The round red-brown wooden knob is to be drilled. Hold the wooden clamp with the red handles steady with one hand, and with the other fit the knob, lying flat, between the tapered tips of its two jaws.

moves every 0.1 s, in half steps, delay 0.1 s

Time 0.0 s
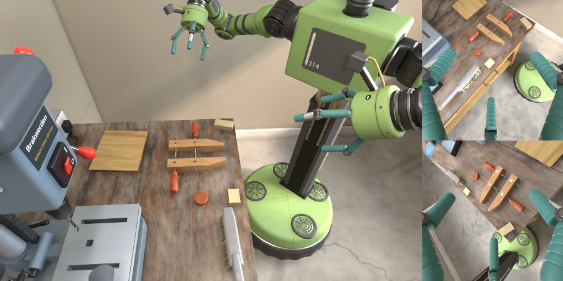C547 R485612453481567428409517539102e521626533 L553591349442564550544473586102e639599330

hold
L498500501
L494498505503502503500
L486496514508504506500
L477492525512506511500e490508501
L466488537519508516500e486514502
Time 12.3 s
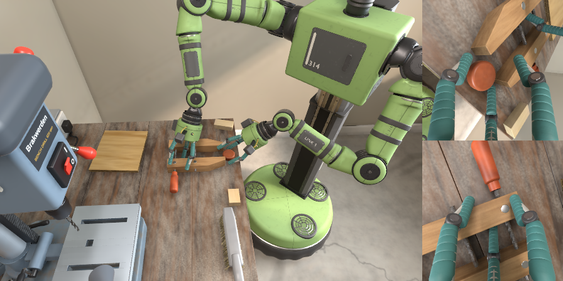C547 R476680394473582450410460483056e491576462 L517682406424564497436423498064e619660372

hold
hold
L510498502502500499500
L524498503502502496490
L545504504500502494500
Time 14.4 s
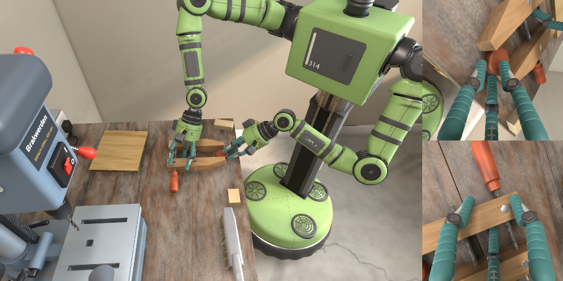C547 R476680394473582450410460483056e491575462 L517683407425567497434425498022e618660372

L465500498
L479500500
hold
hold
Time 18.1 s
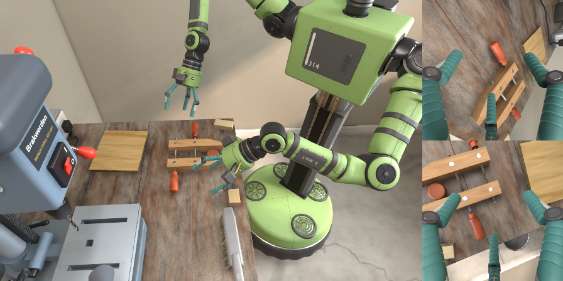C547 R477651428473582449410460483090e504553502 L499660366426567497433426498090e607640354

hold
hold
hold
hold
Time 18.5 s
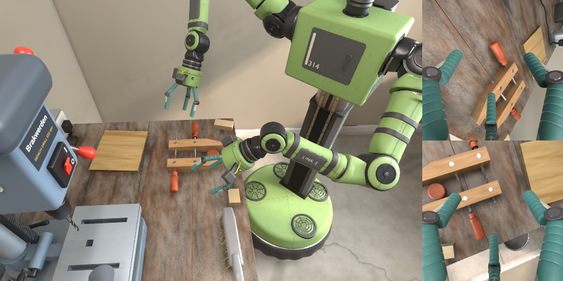C547 R477651428473582449410460483090e504553502 L499660366426567497433426498090e607640354

done
